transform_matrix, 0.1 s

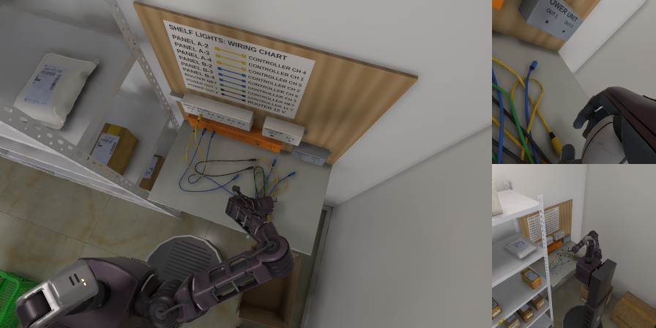R 463 -341 915, 9 -15 -98, 50 -85 18, 12, tips 14 22 91, 15 56 92, 5 36 63, -8 33 56, -18 33 50. Base. Camera 250 -314 1977, 31 10 -94, 31 -95 1
matrix: 0.859 0.505 0.090 0.463 0.513 -0.845 -0.151 -0.341 0.000 0.176 -0.984 0.915; gripper: 0.012; thumb: 0.014 0.022 0.091; index: 0.015 0.056 0.092; middle: 0.005 0.036 0.063; ring: -0.008 0.033 0.056; little: -0.018 0.033 0.050
base: 0.000 0.000 0.000

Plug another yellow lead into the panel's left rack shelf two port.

matrix: 0.955 0.296 0.036 0.452 0.298 -0.950 -0.091 -0.364 0.007 0.098 -0.995 0.895; thumb: 0.014 0.022 0.090; index: 0.014 0.057 0.091; middle: 0.005 0.037 0.062; little: -0.017 0.033 0.050
